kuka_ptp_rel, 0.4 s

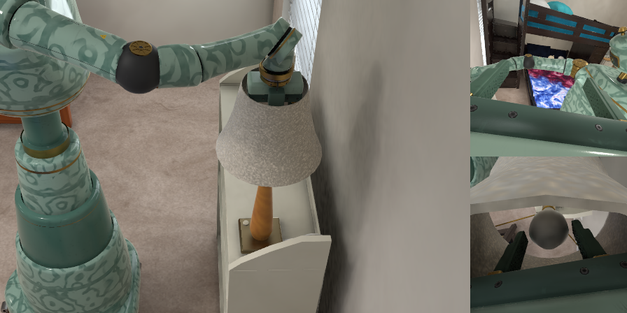R joints 81 30 -86 60 115 -103 152, 566 -250 400, 0 0 -100, 100 1 0, 66. L joints 81 33 -30 85 -68 99 -64, 388 114 873, -32 -94 -7, -95 32 2, 110. Torso joints 602. Camera 407 -1314 1339, 6 71 -70, 100 -5 3

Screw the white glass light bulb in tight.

R: PTP_REL {A1 5.45, A2 1.00, A3 0.69, A4 2.08, A5 6.00, A6 -7.42, A7 0.78}
